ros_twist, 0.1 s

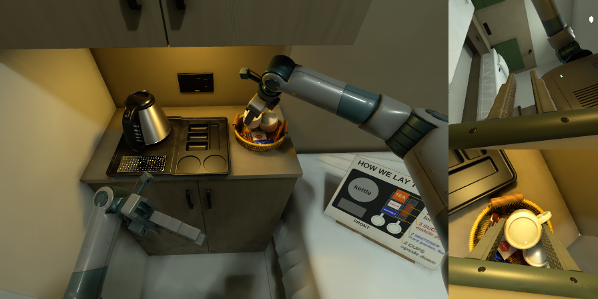R 759 -133 977, 47 11 -87, 72 -62 31, 66. L 310 52 997, -44 -89 11, -9 17 98, 28. Base. Head -2 47. Camera 135 -3 1467, 68 -2 -73, -4 -100 0

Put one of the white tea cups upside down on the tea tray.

right_twist: {linear: {x: -0.016, y: 0.008, z: 0.011}, angular: {x: 0.00, y: 0.00, z: 0.00}}
right_gripper: {position: 0.063}
left_twist: {linear: {x: 0.000, y: 0.000, z: 0.000}, angular: {x: 0.00, y: 0.00, z: 0.00}}
left_gripper: {position: 0.028}
cmd_vel: {linear: {x: 0.000, y: 0.000}, angular: {z: 0.00}}
head: {pan: 0.00, tilt: 0.00}
